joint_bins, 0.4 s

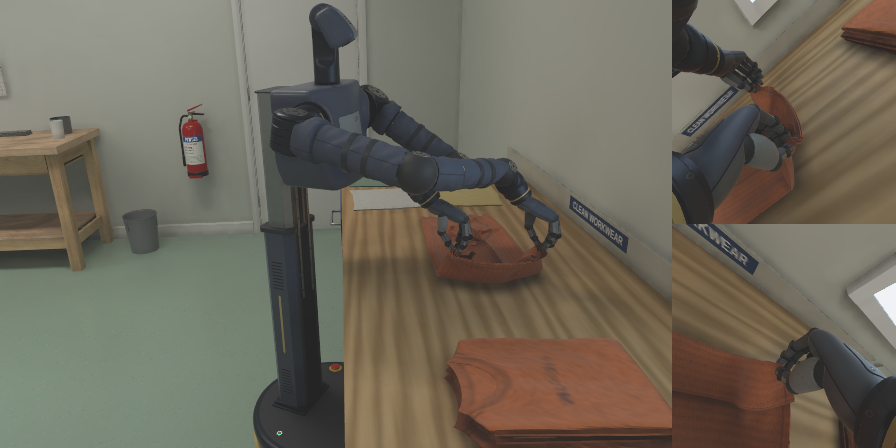R joints 78 6 -96 73 46 -61 61, 624 69 924, 2 -5 -100, 95 30 1, 0, tips 17 44 121, 20 59 125, 4 59 124, -12 54 122, -28 56 109. L joints 56 9 -86 113 17 -113 106, 428 -42 924, 8 -4 -100, -95 -30 -6, 0, tips 17 -43 121, 21 -58 124, 4 -57 124, -12 -54 122, -28 -57 110. Torso joints 747. Base. Camera 789 -1356 1490, -45 83 -34, 89 46 -4

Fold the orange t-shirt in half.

139 108 131 131 131 106 132 0 128 128 128 128 128 128 128 128 128 128 128 128 128 128 128 164 154 109 173 167 122 173 0 128 128 128 128 129 128 128 128 128 128 128 128 128 128 128 128 128 128 128
